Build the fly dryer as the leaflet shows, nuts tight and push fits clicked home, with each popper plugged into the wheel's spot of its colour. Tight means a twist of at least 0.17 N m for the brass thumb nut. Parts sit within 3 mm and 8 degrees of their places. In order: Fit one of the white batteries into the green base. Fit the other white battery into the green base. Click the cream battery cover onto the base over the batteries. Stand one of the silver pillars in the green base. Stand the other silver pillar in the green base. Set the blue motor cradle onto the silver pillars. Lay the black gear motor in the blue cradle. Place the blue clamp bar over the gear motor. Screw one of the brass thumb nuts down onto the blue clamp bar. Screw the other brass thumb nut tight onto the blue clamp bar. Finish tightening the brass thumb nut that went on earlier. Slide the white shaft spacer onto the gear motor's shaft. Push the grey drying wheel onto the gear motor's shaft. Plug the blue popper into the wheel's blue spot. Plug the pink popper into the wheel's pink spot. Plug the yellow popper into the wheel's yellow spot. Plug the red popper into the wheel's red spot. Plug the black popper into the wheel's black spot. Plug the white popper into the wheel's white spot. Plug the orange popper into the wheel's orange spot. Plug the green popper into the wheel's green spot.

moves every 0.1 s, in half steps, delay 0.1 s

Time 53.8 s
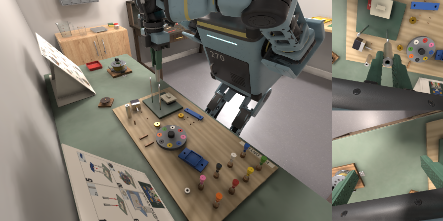C540 R476576480500600500556500417111e476541555 L489571400500600499556499417017e558515364

hold
L502508501502500501500
L503518502503500502500
L503516502
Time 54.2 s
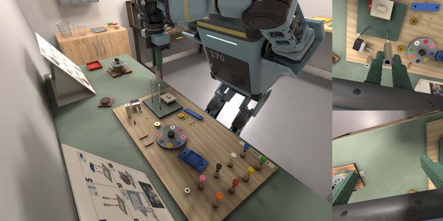C540 R476576480500600500556500417111e476541555 L490572400500600500556501417017e558516363

L500510500
L500508500
L500508500
L500510500
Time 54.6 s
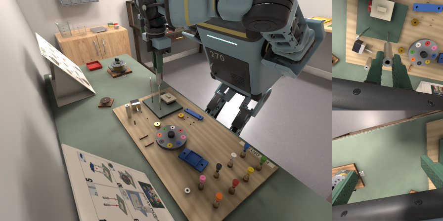C540 R476576480500600500556500417111e476541555 L490575401499600501556501417017e558517362

L500512500
hold
hold
hold
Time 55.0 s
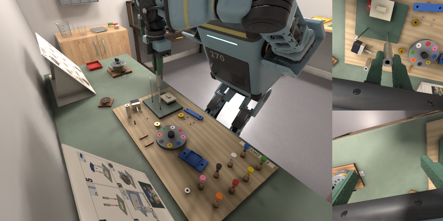C540 R476576480500600500556500417111e476541555 L490577400499600501556501417017e558518361

L500526500e497504501
L499552502
L501568503
L502574501
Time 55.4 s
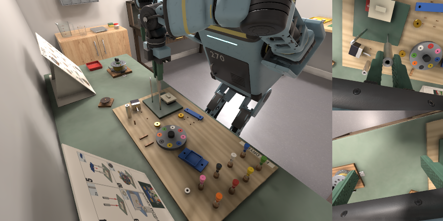C540 R476576480500600500556500417111e476541555 L490584400499600501556501417017e557519361

L502578501e488528492
L499574502
L501566503
L501556503
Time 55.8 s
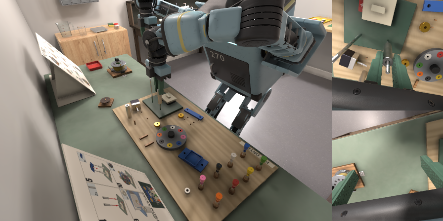C540 R476576480500600500556500417111e476541555 L490601400499600501556501417017e554526360

L501542503
L501528503
L501514503
hold
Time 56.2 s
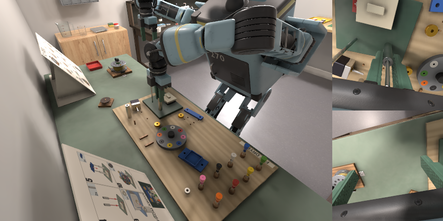C540 R476576480500600500556500417111e476541555 L490609400499600501556501417017e552531359

hold
R500500500500500500460 L501504503500500500510
R500500500500500500460 L501504503500500500509
R500500500500500500460
R500500500500500500460
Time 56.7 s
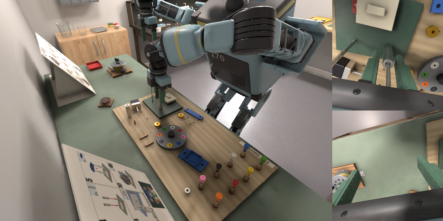C540 R476576480500600500556500417092e476541555 L490610401499600501556501417026e552532359

R500500500500500500460
R500500500500500500471
hold
hold
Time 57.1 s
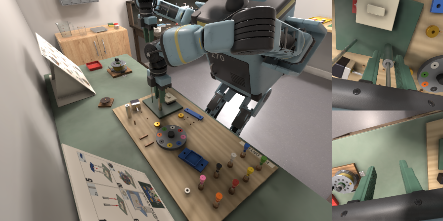C540 R476576480500600500556500417035e476541555 L490610401499600501556501417026e552532359

R495502485 L500482500
R488504456 L500452500500502500500e511474502
R482510426 L498420499500508500500e516460505
R476518401 L499396497500516500500e520454506
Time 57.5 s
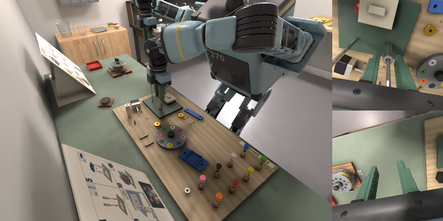C540 R475576475500600500555500417034e474539551 L490605401499600501555501417026e553529359

R474524387 L504394493500520500500e523460501
R471526383 L516408487500522500500e529464493
R471528383 L535432475501522498500
R471528383 L554456461499522497500
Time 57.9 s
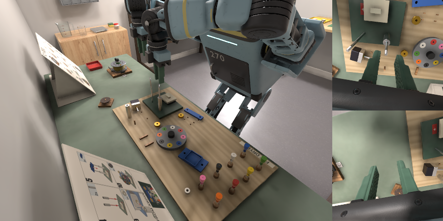C540 R469581452501600501555500417034e467535528 L491583399499600501543501410026e558520359

R471528383e491502389 L567478453498522499500
R471530383e501500386 L572488449500520500500
R471532383 L576494447500520500500
R472536386 L583498442500520500500
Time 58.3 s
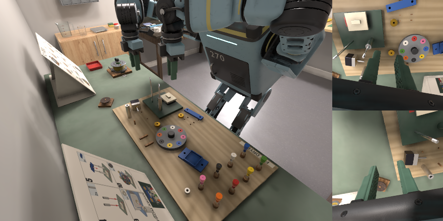C540 R463588426501600501556500417034e464535503 L505576389499600501528501404026e572517348

R473540389 L589500437499522497500e588528436
R474546394 L597500432499524497500
R478546414 L599502429499524497500
R485542440 L599500429500524500500
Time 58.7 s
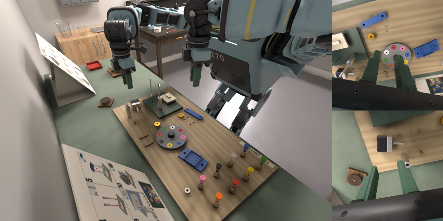C540 R457597401501600500555500417034e469541478 L525576375499600500511500401026e591522334

R491528466 L587500440500520500500
R494512487 L565500456499516497500
L538500475499510497500e542510494
L514500490
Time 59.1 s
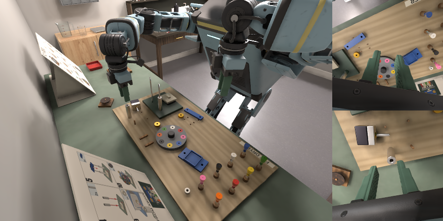C540 R456603392500600500556500417034e473546468 L544576362499600500495500400026e613530327

hold
hold
hold
R504516493
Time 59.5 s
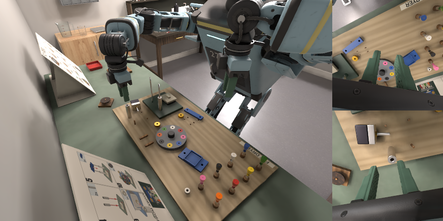C540 R455603392500600500556500417034e473546468 L545576361500600500493500400026e615530327

R508534488
R507540490
R502536497
R500532500
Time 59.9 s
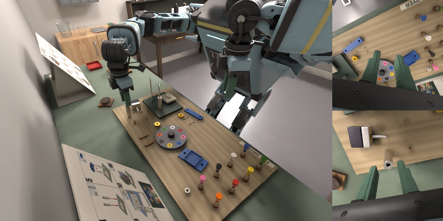C540 R456609391500600500556500417034e474549466 L545576361500600500494500400026e615530327

R500528500
R501514498
hold
R500500500
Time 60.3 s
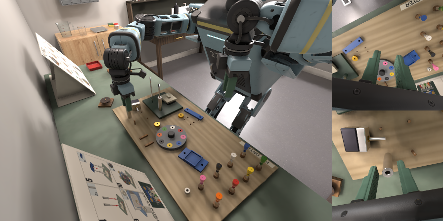C540 R457614391500600500555500417034e473552466 L545576361500600500494500400026e615530327

hold
R500500500498500499466
R500500500
hold
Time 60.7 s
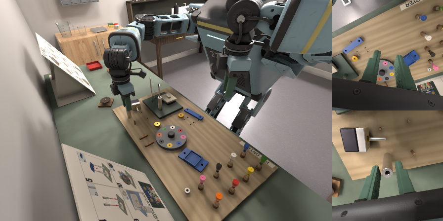C540 R457614390500600499556499417020e473552466 L545576361500600500494500400026e615530327

hold
R500496500
R500472500
R502444501
R504420505
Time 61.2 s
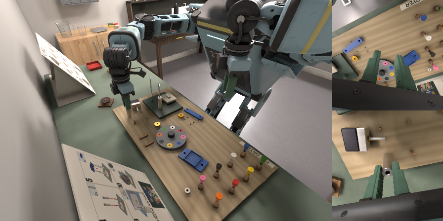C540 R457612390501600499556499417017e473551466 L545576361500600500494500400026e615530327

R511410509
R525408521
R539414535e493444541
R547420545e493442548
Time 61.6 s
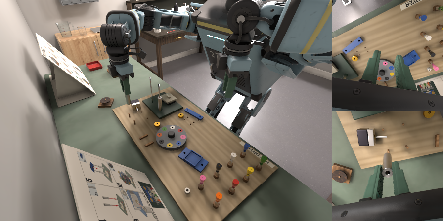C540 R459593393500600499556499417017e473541470 L545576361500600500494500400026e615530327

R552428548503500499500e494454546
R548438543e495466540
R543450540e498470537
R541460539e499472538
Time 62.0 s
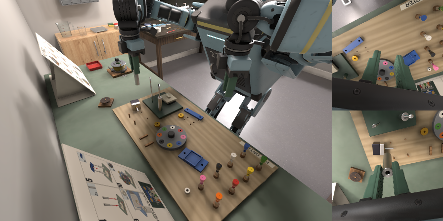C540 R470577403500600499556500417017e471530480 L545575361500600500494500400026e615530327

R543468540
R539492535
R530512527
R516514515
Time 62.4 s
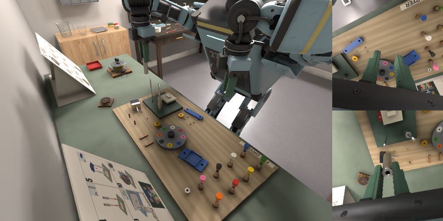C540 R479571412500600500556500417017e471526488 L545576361500600500494500400026e615530327

hold
hold
hold
R500510500500498500500
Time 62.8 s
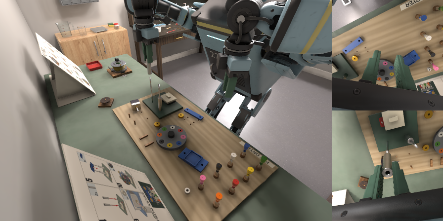C540 R481572414501600500556500417017e470526490 L545576361500600500494500400026e615530327

R499520502498498499500
R499518502
R500512500
R500508500
